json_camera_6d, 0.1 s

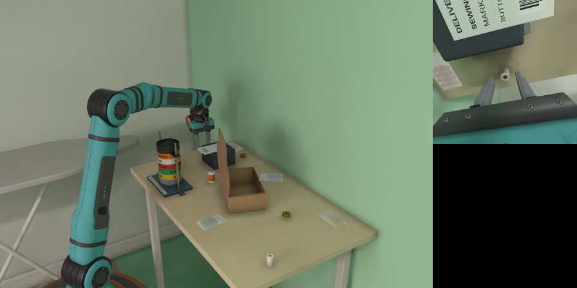R -64 1 2031, 3 91 40, -87 22 -44, 45. Camera 870, -3 -91 -41
{"arm": {"position": [-0.064, 0.001, 2.031], "rotation": [0.492, 0.337, -0.803, -0.870, 0.225, -0.439], "gripper": 0.045}}

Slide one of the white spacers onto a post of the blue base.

{"arm": {"position": [-0.064, 0.015, 2.036], "rotation": [0.492, 0.337, -0.803, -0.870, 0.225, -0.439], "gripper": 0.045}}
